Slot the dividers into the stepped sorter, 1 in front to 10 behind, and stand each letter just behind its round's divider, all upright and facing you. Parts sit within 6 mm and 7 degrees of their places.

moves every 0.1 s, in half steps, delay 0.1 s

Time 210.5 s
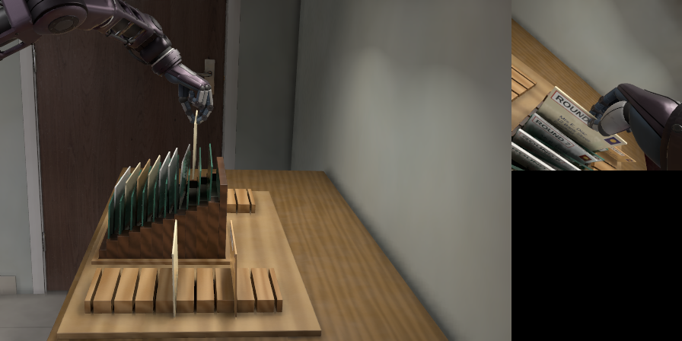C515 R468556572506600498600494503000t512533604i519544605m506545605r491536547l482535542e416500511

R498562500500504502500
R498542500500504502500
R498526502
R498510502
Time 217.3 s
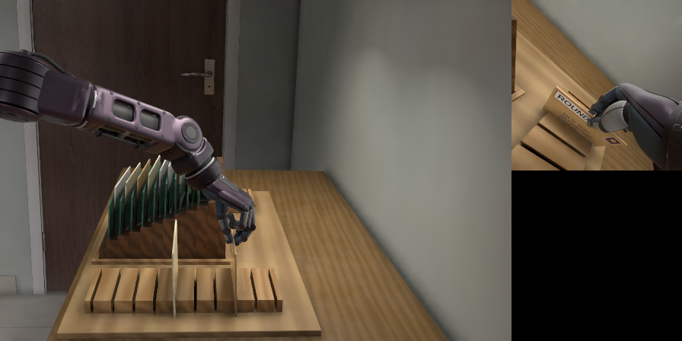C515 R491596506500600500600500510000t513534605i520546606m505546605r491534555l482532549e414528471

R498474502t501514495i498493498m500493497l501501498
R498450502r500500498l501500498
R496430504r500500498
R494410510500500498500i499493497r500500498l500500498
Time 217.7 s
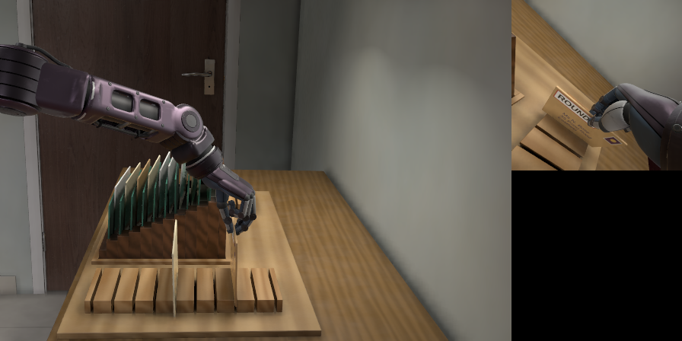C515 R491589506500600500600500509000t512535605i519546606m505546605r492534552l483533547e414526470

R493396520
R491390530500500496500r500500498l500500498
R488394541498498496500
R484400551498498496500r500501498l500501499e495446522
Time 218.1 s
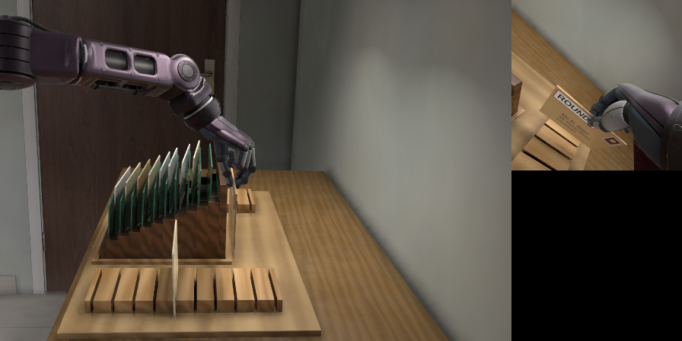C515 R490568511502600500600498510000t512535605i520546605m505546606r492534550l482533545e411517470

R483404557498498496500
R481410567
R479416575500500498500
R478424583500500498500r500501499l500501499
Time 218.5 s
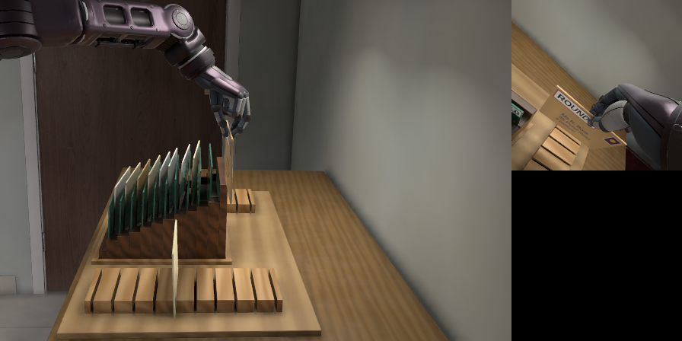C515 R487549523504600499599496511000t512535605i520546605m505546606r492535548l482534544e411507475

R474436589
R472446597
R473456601
R471466605e503468574
